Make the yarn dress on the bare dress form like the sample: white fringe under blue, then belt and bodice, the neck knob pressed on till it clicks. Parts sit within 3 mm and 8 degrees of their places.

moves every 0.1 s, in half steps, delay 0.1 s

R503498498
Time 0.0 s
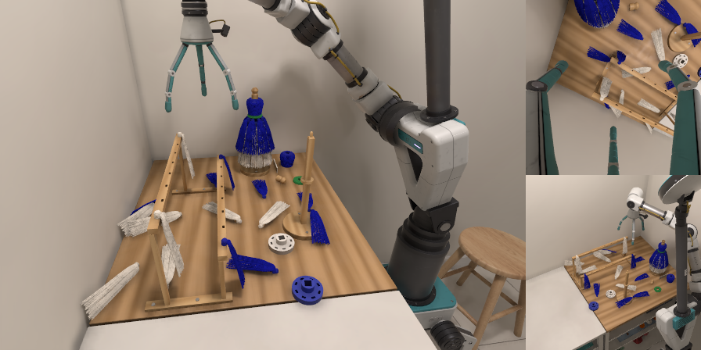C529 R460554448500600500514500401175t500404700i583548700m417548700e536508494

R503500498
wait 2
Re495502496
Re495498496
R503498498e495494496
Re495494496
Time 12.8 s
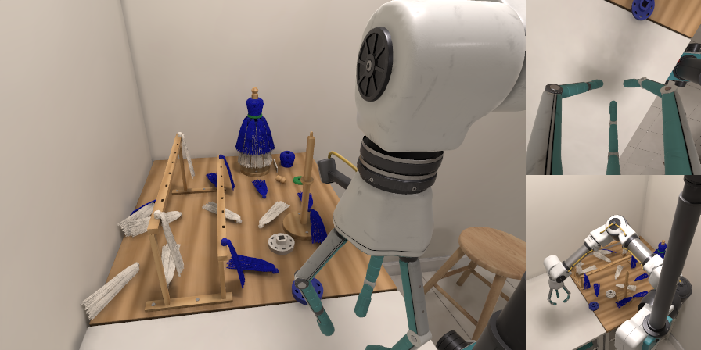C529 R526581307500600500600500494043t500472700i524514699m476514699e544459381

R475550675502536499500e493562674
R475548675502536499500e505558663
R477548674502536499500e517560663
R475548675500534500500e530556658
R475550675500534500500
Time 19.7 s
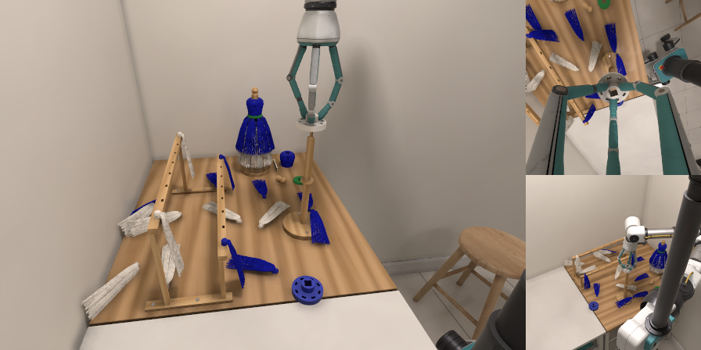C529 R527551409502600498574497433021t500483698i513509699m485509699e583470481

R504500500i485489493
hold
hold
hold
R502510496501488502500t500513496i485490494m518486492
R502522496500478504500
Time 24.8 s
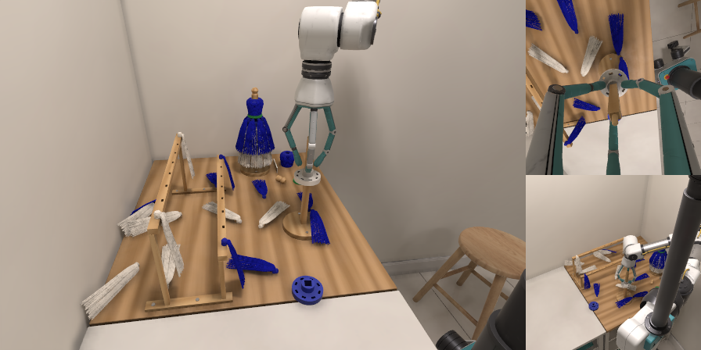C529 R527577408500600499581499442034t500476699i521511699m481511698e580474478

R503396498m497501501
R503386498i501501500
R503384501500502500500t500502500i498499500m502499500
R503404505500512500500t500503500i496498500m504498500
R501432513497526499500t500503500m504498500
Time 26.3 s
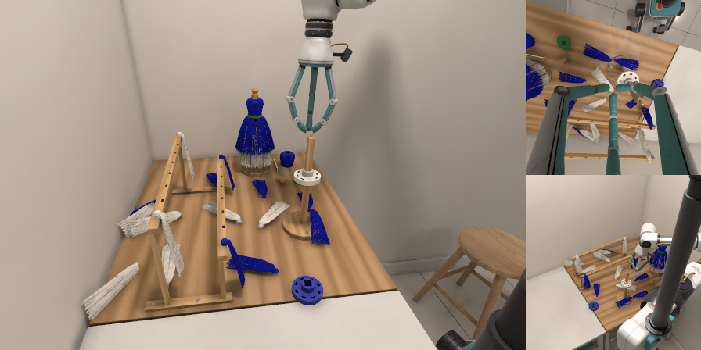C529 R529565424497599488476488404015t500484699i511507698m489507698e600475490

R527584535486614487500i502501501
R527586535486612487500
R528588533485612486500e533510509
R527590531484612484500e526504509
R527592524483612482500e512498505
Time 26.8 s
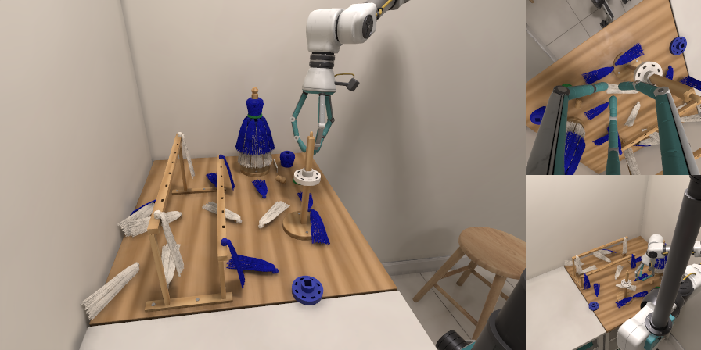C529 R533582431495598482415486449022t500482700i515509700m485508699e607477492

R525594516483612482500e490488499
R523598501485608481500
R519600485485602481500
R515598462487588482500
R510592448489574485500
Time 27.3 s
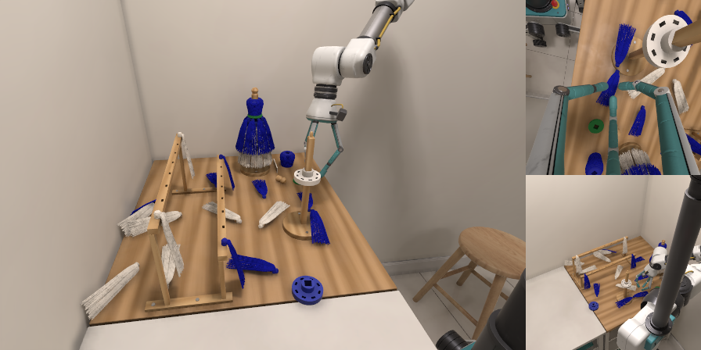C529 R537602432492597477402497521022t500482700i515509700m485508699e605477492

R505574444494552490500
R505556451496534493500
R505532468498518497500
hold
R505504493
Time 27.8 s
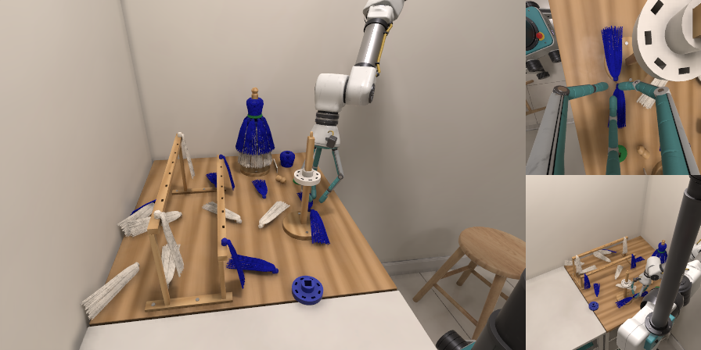C529 R537614423491597476413504549022t500482700i515509700m485508699e592479486

hold
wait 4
R503498501
hold
hold
R502498499
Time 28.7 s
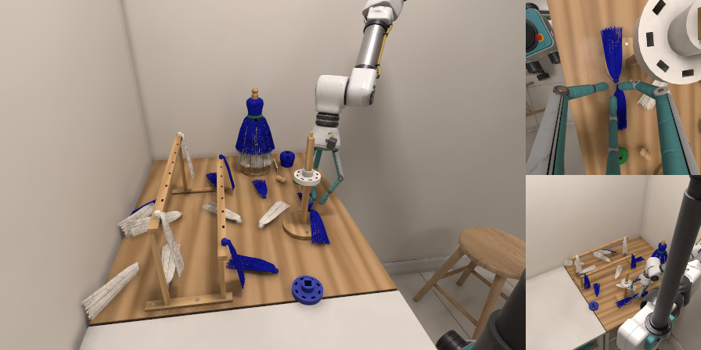C529 R537615423491597476413505549022t500482700i515509700m485508699e592480485

hold
hold
R492508491501498493500
R486518483502496487500e456518472
R484526477502496487500e446520466
R491528475e459518473
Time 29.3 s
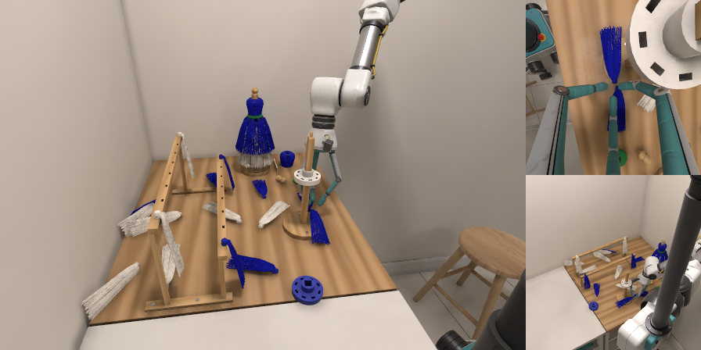C529 R536618421496597476413508548022t500482700i515509700m485508699e587481482

R498524480e473516481
R503516485t500503500i498499500
R503516485t500504498i495497498m506500499
R499514487t500505498i493496498m508500499
Rt500505499i494496498m507497499
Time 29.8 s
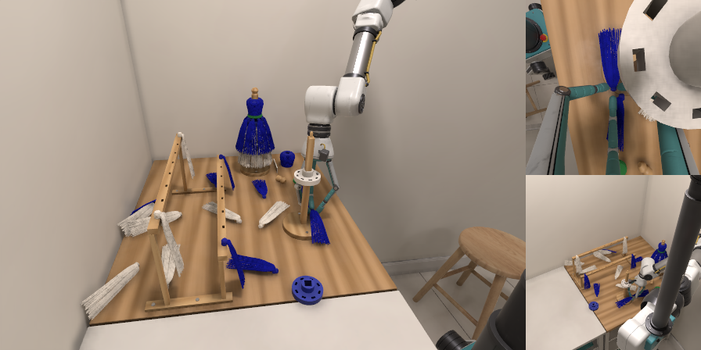C529 R535621419498597477413510548016t500486699i512507699m487507698e583483480

R503498498498500501500m504498499
Rt500504499i497497499m503499499
Rt500504499i496496499m503498499
R504492502
R505484509i495496498
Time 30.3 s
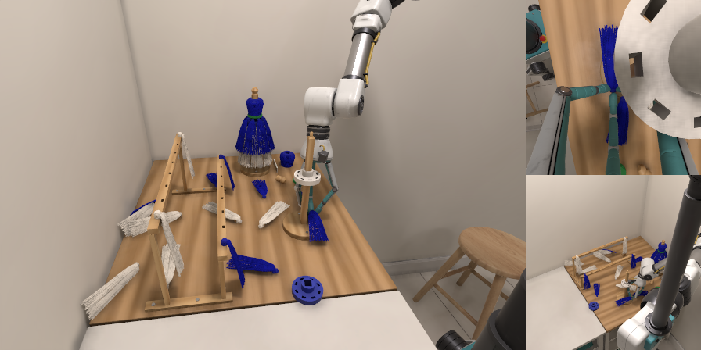C529 R535622418498597476413510547009t500488698i509506699m492505697e583484479

R505468518m501499500
R507458524
R506462519
Rt500504499i497495499m502500500
hold
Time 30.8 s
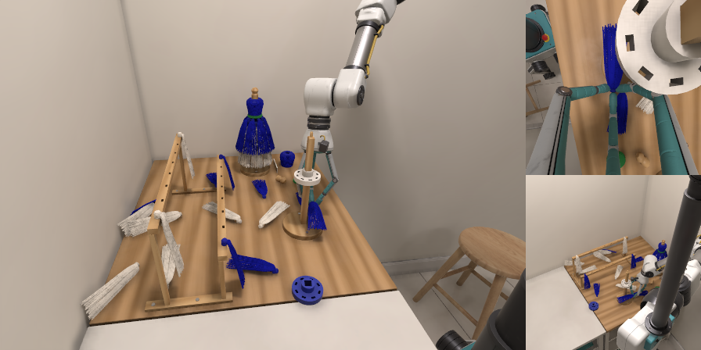C529 R535616422497597476413510548008t500488699i509506698m492504698e587481483

hold
hold
hold
R523496512500496500500
R544498525497494499500
R577502546496490500500
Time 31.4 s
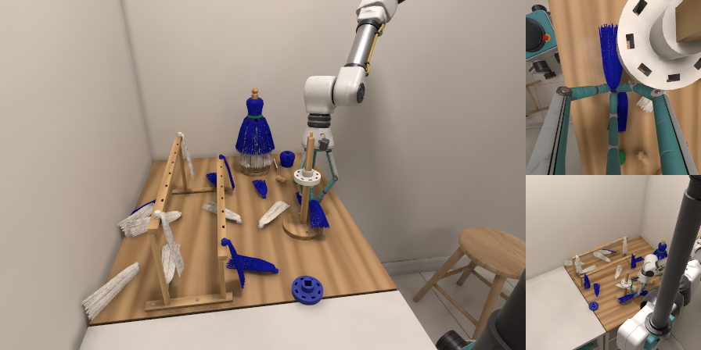C529 R536615423498597476412510547008t500488699i509506699m492505698e588481483

R596506560494486501500
R601518560494486501500
R588530554494488501500
R560538533496492500500i496494498
R533538518
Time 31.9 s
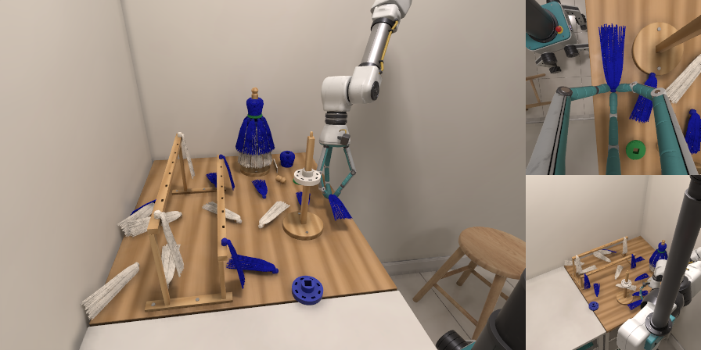C529 R552618433500596472409511540008t500488699i509506699m492505698e600477489

R515532505
R507524501t500503499i497496498
Rt500501500i499499500m501500500
Rt500499500i501500500m499500500
Rt500499500i501501500m498501500
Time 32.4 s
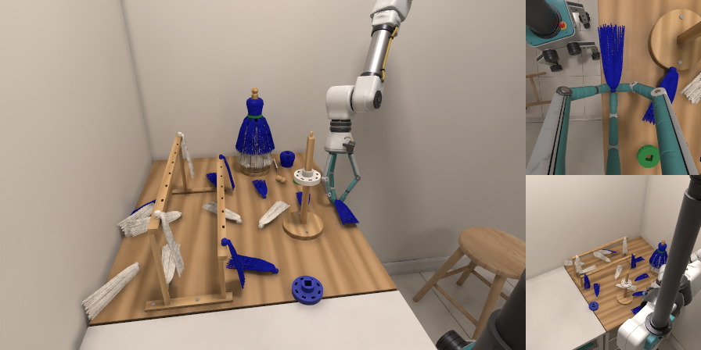C529 R556624436500596471408512538009t500488699i510506699m493505698e598479489

R502494499t500498500i502501500
R503484501t500498500i502501500m497502500
R503472505t500497500i503501500m497502500
R503458510i503501500m496502501
R504450511i502501500m497502501
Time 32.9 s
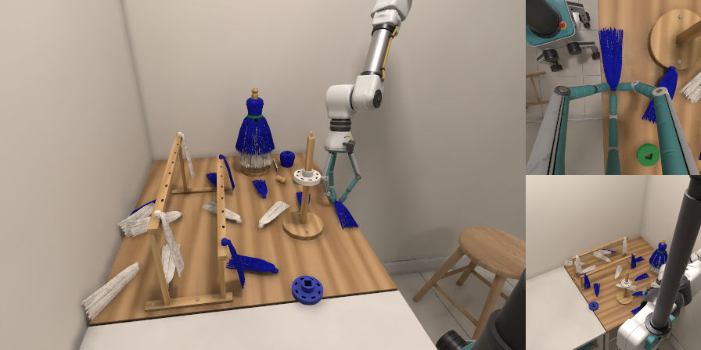C529 R556623436500596471408512538016t500485699i513508699m489507698e599478489

R505458509t500499500m497501501
hold
hold
R502494499
hold
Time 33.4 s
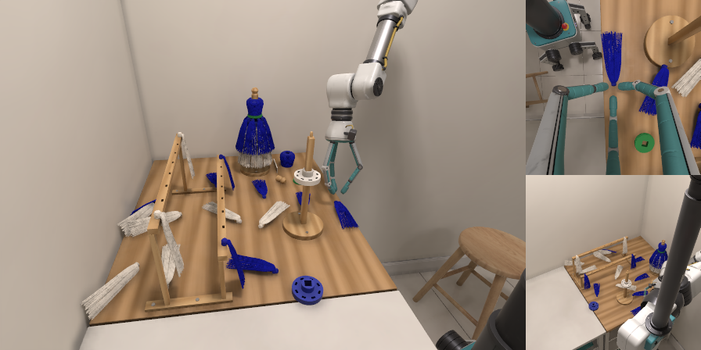C529 R556617438500596471408512538021t500483699i515508699m485508699e604475491

hold
R473478492500490509500
R439458486503480517500
R401436480504470528500
R380422474506462535500
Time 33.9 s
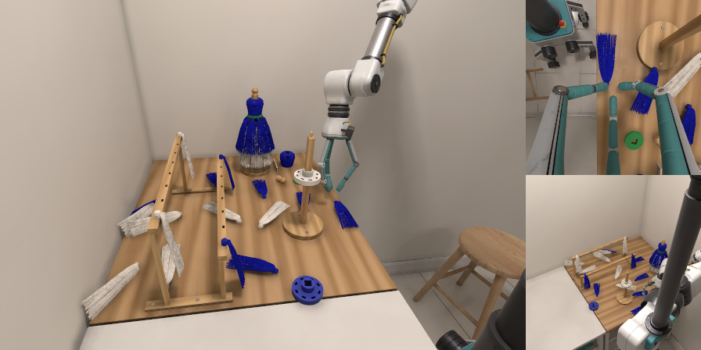C529 R550613437497596471406507532021t500483699i515508699m485508699e605475492

R368412467508456539500
R363408458512454541500
R365406445516450544500
R371408431518448545500
R380412410524446546500
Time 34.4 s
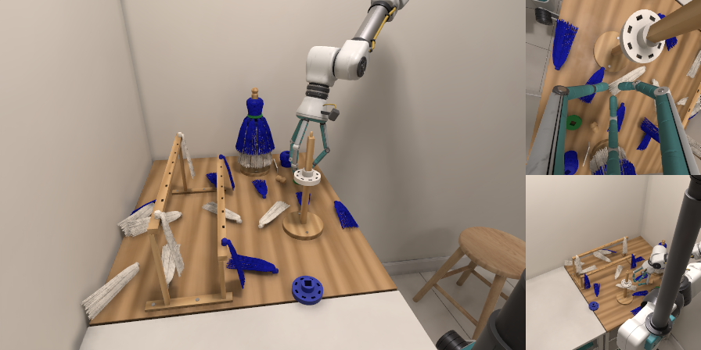C529 R523596430480594474402480502021t500483699i515508699m485508699e602475490

R388418396526446545500
R397426379528446546500
R403434369530448545500
R409442361533450546500e407524442
R413448354533454546500
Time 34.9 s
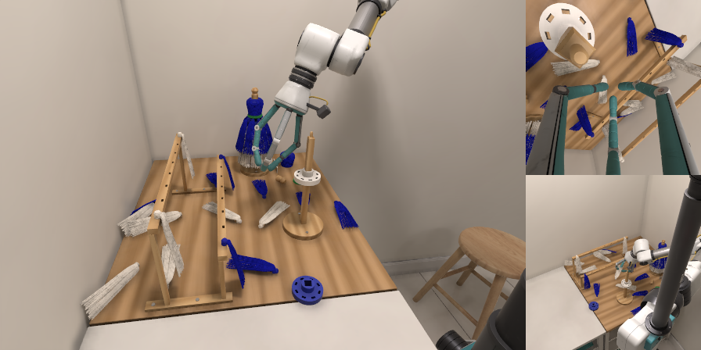C529 R500581408460590480419455462021t500483699i515508699m485508699e589479484

R415450350536454546500
R417452349537456546500
R417456349541458544500
R415458350543460543500e401526386
R413466354542464541500e405520377
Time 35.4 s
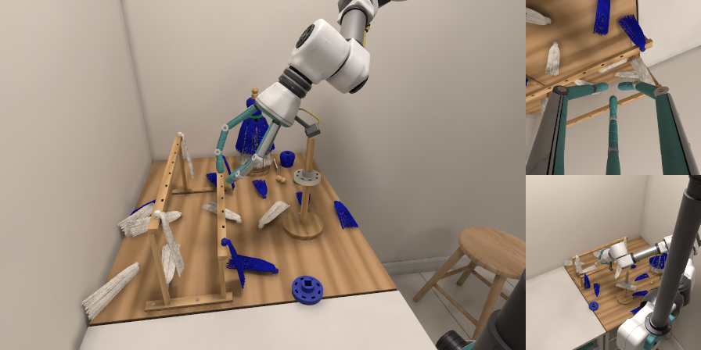C529 R479571377438577486455451426021t500483699i515508699m485508699e565486462

R413474363540466537500
R417488386533474530500
R428500414526480522500
R453504449515488514500
R476504474
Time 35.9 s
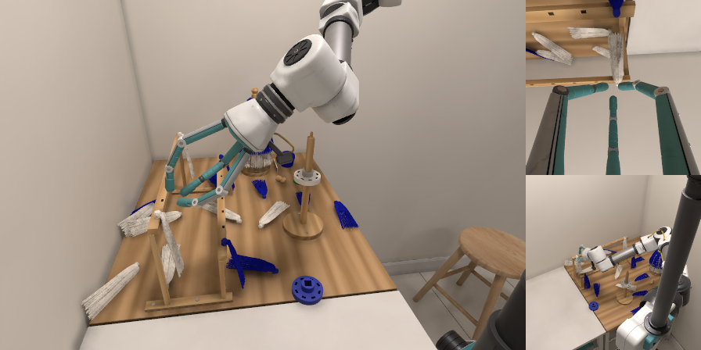C529 R463568355426567490478462410021t500483699i515508699m485508699e552489441

hold
hold
hold
hold
R492508498
R479518496
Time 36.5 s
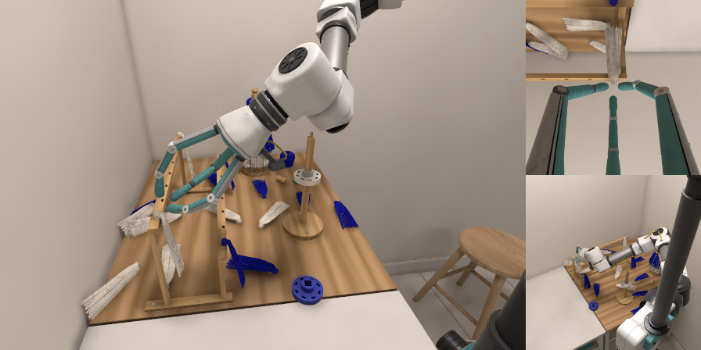C529 R461569354425566489479462410021t500483699i515508699m485508699e551490439

R472524495
R472522495
R479518496
R486512496t500502500i498499500m502499500e494504485
R492508498i497498499m503499499
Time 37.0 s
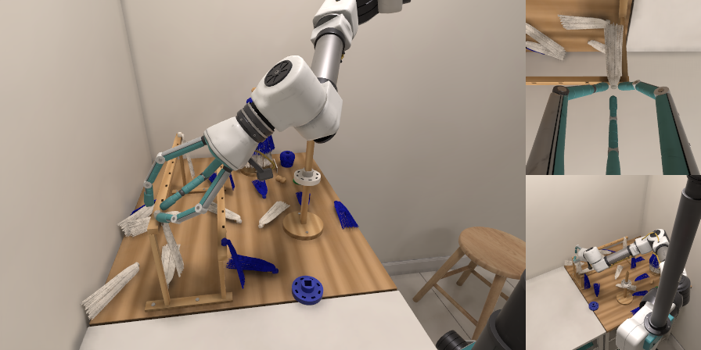C529 R456574353425566489479462410020t500483699i514508699m486508699e550492436

R495504498t500506498i491495497m508496497
Rt500499500i499500500m500500501
Rt500502499i497498499m503498499
Rt500505499i494496498m505497498
Rt500502500i497497499m503498499
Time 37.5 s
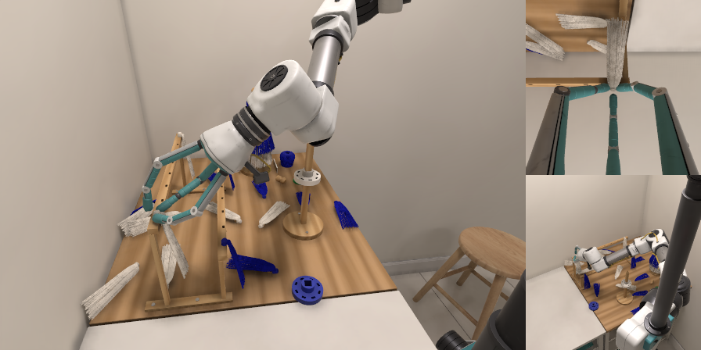C529 R455575353425566489479462410012t500487698i510506698m490506698e550492435

Rt500502500i497497499m501499500
R503496498
R502490499t500503500i496497499m501500500
R502484499
R502476499i496496499
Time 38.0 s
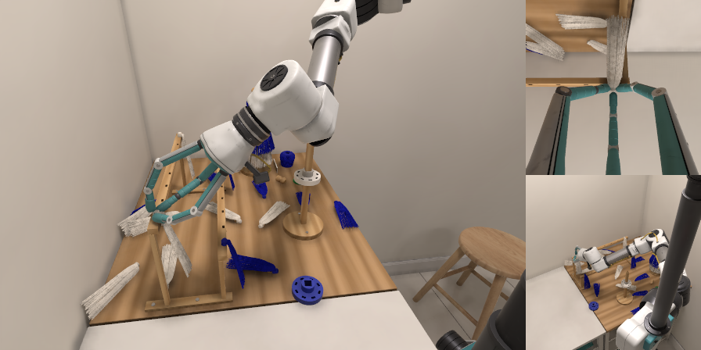C529 R455574353425566489479462410008t500488699i509506698m493504697e550492435

R504470500t500504499i495496499m501499500
R516472500t500505498i494496498m503498500
R528480500t500503499m502499500
R528488500t500503500i496498499m503498500
Rt500497502i503502502m497502502
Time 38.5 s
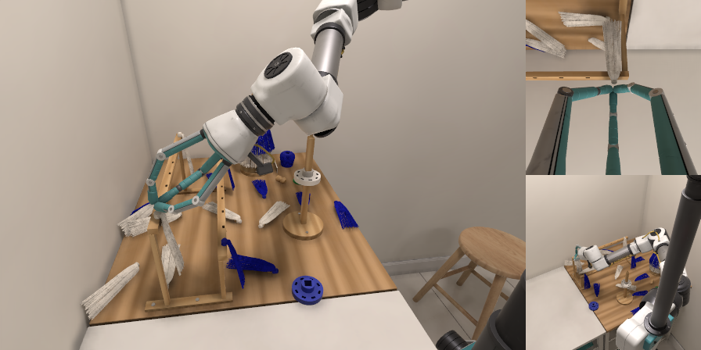C529 R457570354425566489479462410001t500492698i505503697m495503697e550490437

Rt500498501i500501501m500501501
Rt500499501i503502501m498502501
Rt500499501i503502501m497502501
R502494499t500493501i508504501m492504501
R503488498i507504500m493504500
R512488500t500495500m495503500
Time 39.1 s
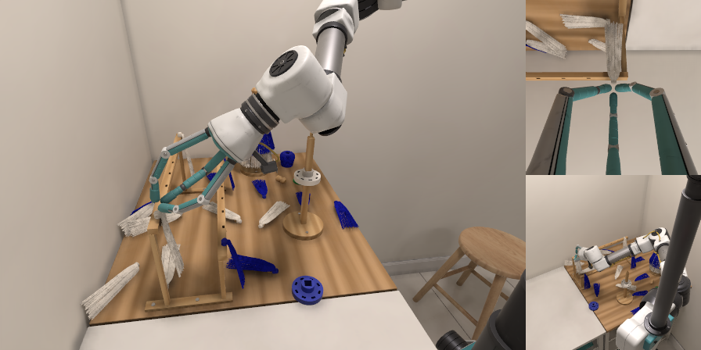C529 R458570354425566489479462410015t500486700i512507700m488507700e550490438

R523492501i502501500
R526496501
hold
R512498500
R506498499
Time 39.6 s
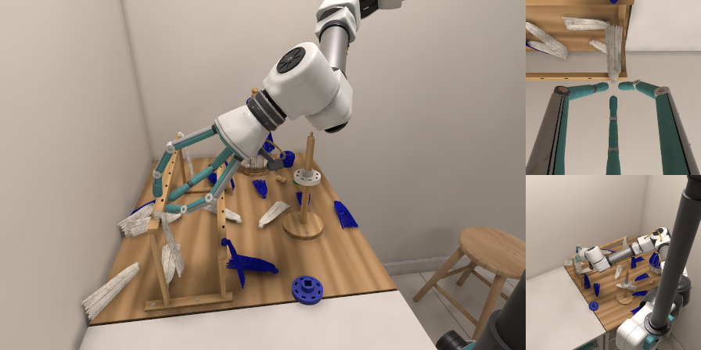C529 R461569354425566489479462410022t500483700i515509699m485509700e551490439

hold
hold
R492508498
R481516495501500502500
R474524494
R474522494
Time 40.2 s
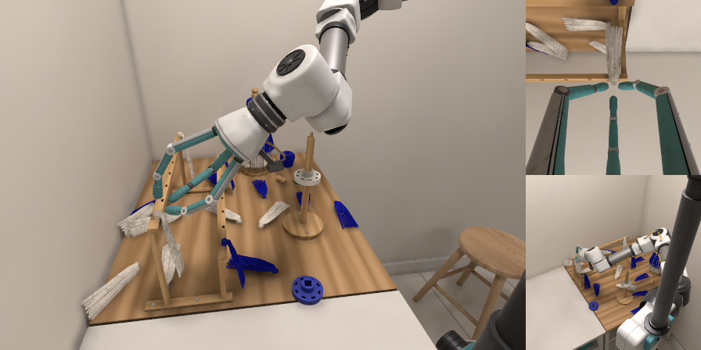C529 R460570354425566489479462410022t500483700i515509700m485509700e551491439

R479518496
R485512497t500503500i498499500m502499500
R492508498t500505499i496498499m504497499
R496504498t500509497i490494497m510494497
R499500498t500499500i499499500m501500500
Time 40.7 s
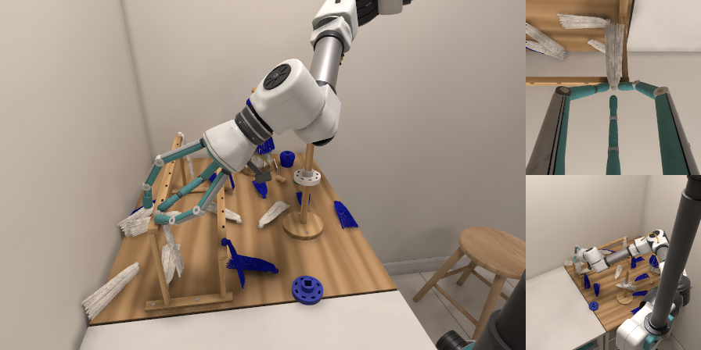C529 R455574353425565490480462410015t500487699i512507699m488507699e550493435

Rt500497501
Ri503501501
Rt500501501i499499501m501499501
Rt500502499i498499499m502498499
Rt500506498i492495497m508495497
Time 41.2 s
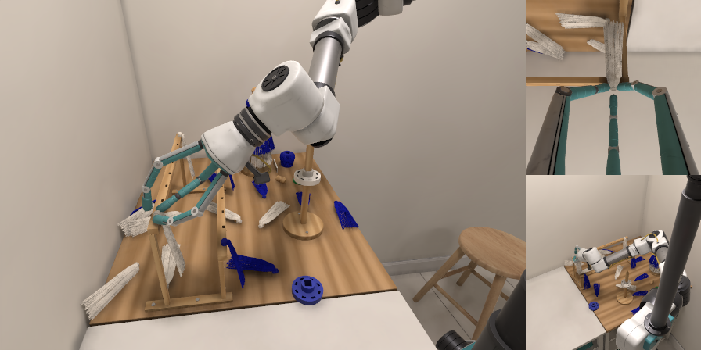C529 R455574353425565490480462410015t500486700i512507700m489507699e550493435

Rm506496498
Rm504498499
R503492498t500505499
R503484498t500506499i493494498m503498499
R502476499t500507498i492493497m505497498
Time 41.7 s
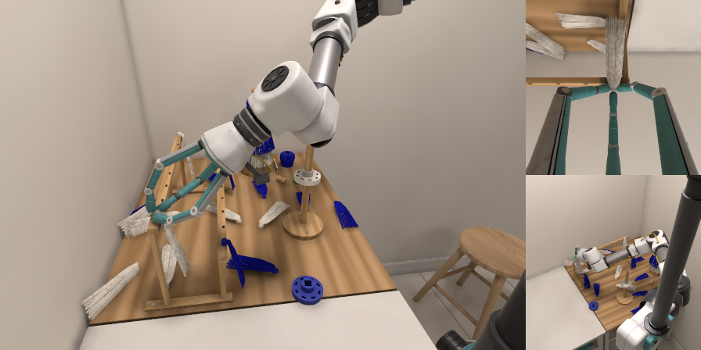C529 R455574353425565490480462410007t500489699i510507699m494504698e550493435

R504472500
R516474500e501484511
R529480502
R526486501
R519492501
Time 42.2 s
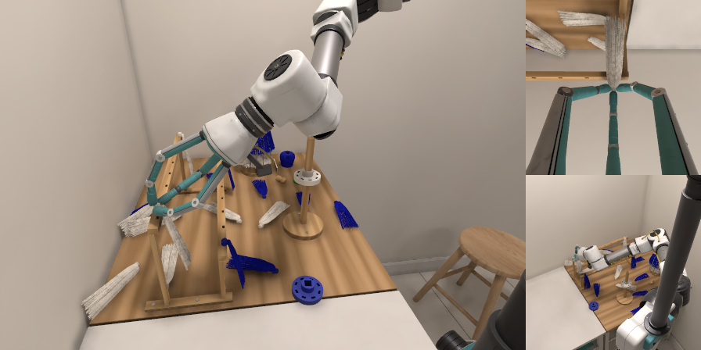C529 R457570353425565490480462410006t500489699i510506699m495503697e550490437

Ri492492497
hold
hold
R513472515502506499500
R523446533503512498500i493491496
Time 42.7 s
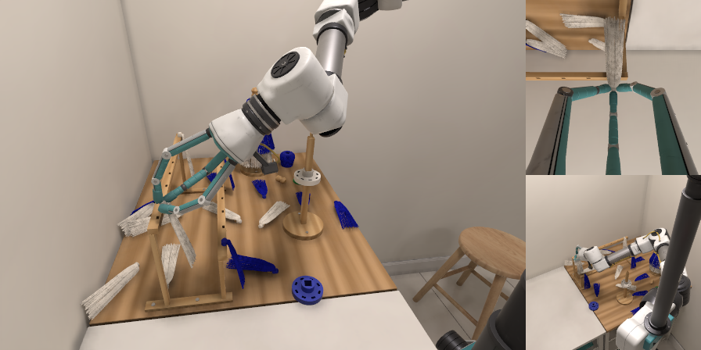C529 R458570354425565490480462410006t500489699i510506699m495503697e550490438

R546422552507520496500
R572418565509526495500e515456547
R601438572506532494500e519470546
R626468571505536493500t500508497i491490495m505498498e522486543
R644498568502540492500t500509497i490490495m506497498e523500540
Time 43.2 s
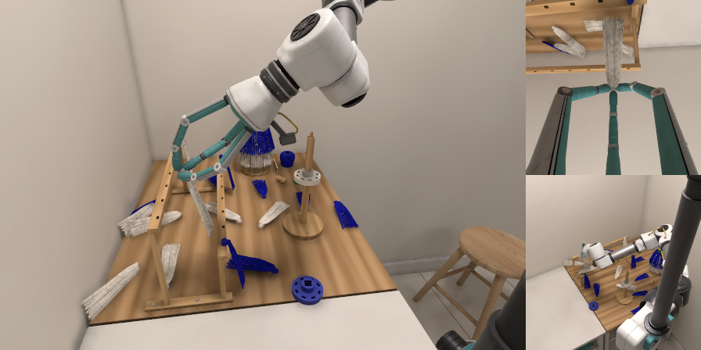C529 R467558364426567501467466412006t500489699i510506699m495503697e553484445

R653518563501542493500t500510496i489489494m507496497e520514530
R657532558500542496500e516526521
R659540557498542497500e516532516
R658542555499542498500e513536511
R657544558500542500500e514542508
